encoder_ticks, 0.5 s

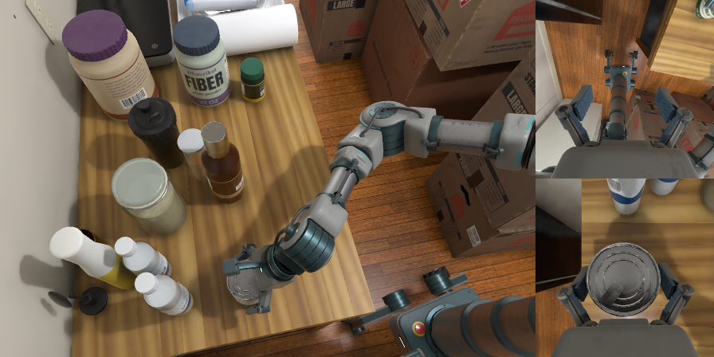R joints 53 47 -51 99 42 -79 47, 611 -305 993, 54 -6 -84, -12 -99 -1, 96. L joints 113 10 -90 84 -68 96 -105, 451 -39 1223, 0 0 -100, 0 -100 0, 96. Torso joints 436. Base. Camera 604 -164 1750, -15 -41 -90, -93 36 -1
2647,2587,1469,3172,2531,1152,2584,96,3339,2158,1026,3001,1274,3143,857,96,436,0,0,2048

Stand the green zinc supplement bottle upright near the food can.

2671,2610,1492,3232,2563,1088,2596,96,3339,2159,1026,3002,1274,3143,858,96,436,0,0,2048
